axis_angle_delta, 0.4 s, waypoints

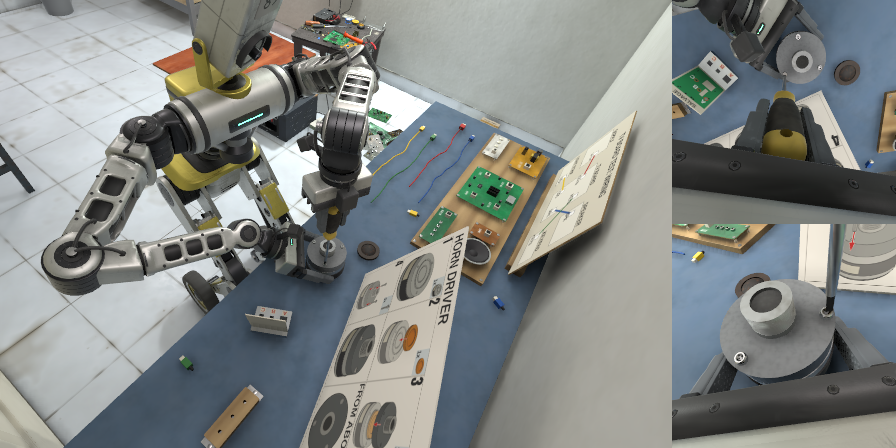R 440 -51 804, 57 66 -50, 76 -65 0, 92. L 466 -82 995, 0 -1 -100, 29 96 -1, 32. Base. Camera 749 -440 1538, -39 51 -77, 71 69 10

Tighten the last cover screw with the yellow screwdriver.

right position: 0.0 0.0 0.0; rotation: 0.03 -0.26 0.97 0.2; gripper: 8.8
left position: 0.0 0.2 0.1; rotation: 0.01 0.01 1.00 55.6; gripper: 1.8
base: 0.0 0.0 0.0
